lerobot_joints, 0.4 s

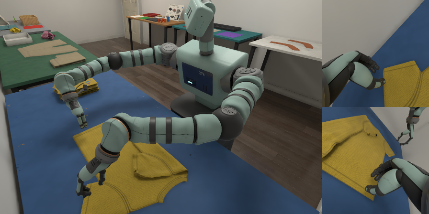R joints 88 53 -64 55 -86 87 87, 655 -214 62, -1 0 -100, 14 99 0, 23, tips 12 21 105, 18 57 106, 3 57 105. L joints 98 43 -73 63 84 -72 67, 740 138 96, 2 0 -100, -100 2 -2, 25, tips 13 -22 104, 17 -59 105, 4 -60 105. Torso joints 150. Base. Camera 778 483 582, -53 -63 -57, -76 65 0
{"right_j1.pos": 87.7, "right_j2.pos": 53.0, "right_j3.pos": -64.3, "right_j4.pos": 54.8, "right_j5.pos": -85.9, "right_j6.pos": 87.3, "right_j7.pos": 87.2, "right_grip.pos": 29, "right_thumb_x.pos": 12.4, "right_thumb_y.pos": 21.4, "right_thumb_z.pos": 104.7, "right_index_x.pos": 18.0, "right_index_y.pos": 57.4, "right_index_z.pos": 105.8, "right_middle_x.pos": 3.5, "right_middle_y.pos": 57.4, "right_middle_z.pos": 105.3, "left_j1.pos": 98.2, "left_j2.pos": 42.5, "left_j3.pos": -72.6, "left_j4.pos": 62.8, "left_j5.pos": 84.0, "left_j6.pos": -72.3, "left_j7.pos": 67.0, "left_grip.pos": 31, "left_thumb_x.pos": 13.1, "left_thumb_y.pos": -21.8, "left_thumb_z.pos": 103.9, "left_index_x.pos": 17.5, "left_index_y.pos": -59.4, "left_index_z.pos": 105.0, "left_middle_x.pos": 3.5, "left_middle_y.pos": -60.2, "left_middle_z.pos": 105.0, "t1.pos": 149.5, "forward.pos": 0.0, "left.pos": 0.0, "turn_left.pos": 0.0}

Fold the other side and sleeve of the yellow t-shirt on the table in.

{"right_j1.pos": 91.5, "right_j2.pos": 44.8, "right_j3.pos": -66.1, "right_j4.pos": 39.2, "right_j5.pos": -86.4, "right_j6.pos": 90.4, "right_j7.pos": 80.3, "right_grip.pos": 35, "right_thumb_x.pos": 12.5, "right_thumb_y.pos": 18.8, "right_thumb_z.pos": 104.7, "right_index_x.pos": 18.0, "right_index_y.pos": 60.0, "right_index_z.pos": 105.8, "right_middle_x.pos": 3.5, "right_middle_y.pos": 59.1, "right_middle_z.pos": 105.3, "left_j1.pos": 97.1, "left_j2.pos": 35.1, "left_j3.pos": -71.5, "left_j4.pos": 48.0, "left_j5.pos": 84.3, "left_j6.pos": -67.5, "left_j7.pos": 57.1, "left_grip.pos": 34, "left_thumb_x.pos": 12.2, "left_thumb_y.pos": -19.1, "left_thumb_z.pos": 103.9, "left_index_x.pos": 17.5, "left_index_y.pos": -59.3, "left_index_z.pos": 106.0, "left_middle_x.pos": 3.5, "left_middle_y.pos": -59.1, "left_middle_z.pos": 105.0, "t1.pos": 149.5, "forward.pos": 0.2, "left.pos": -0.1, "turn_left.pos": 0.0}
